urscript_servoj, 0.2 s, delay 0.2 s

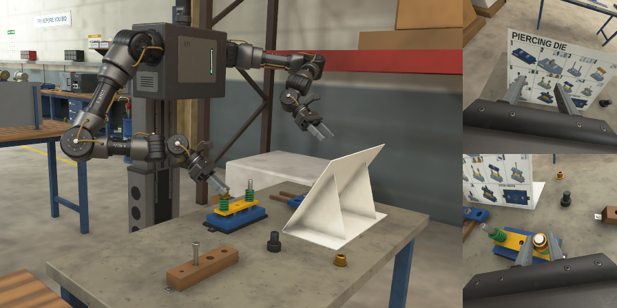R joints -6 37 -41 125 7 -50 -152, 424 -183 127, 72 29 -63, 38 -93 1, 27. L joints 85 41 -109 123 -40 -66 -39, 583 215 280, 82 -7 -57, -8 -100 0, 60. Torso joints 911. Camera 1187 -1156 506, -59 78 -21, 79 61 4
servoj([-0.1042, 0.6373, -0.7091, 2.1764, 0.1294, -0.8745, -2.6552]) # right
rq_move(193) # right
servoj([1.4776, 0.7228, -1.9090, 2.1394, -0.7046, -1.1555, -0.6748]) # left
rq_move(116) # left
set_torso([0.911])

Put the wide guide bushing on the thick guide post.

servoj([-0.1095, 0.6301, -0.7124, 2.1484, 0.1386, -0.8465, -2.6658]) # right
rq_move(219) # right
servoj([1.4774, 0.7226, -1.9092, 2.1381, -0.7030, -1.1547, -0.6765]) # left
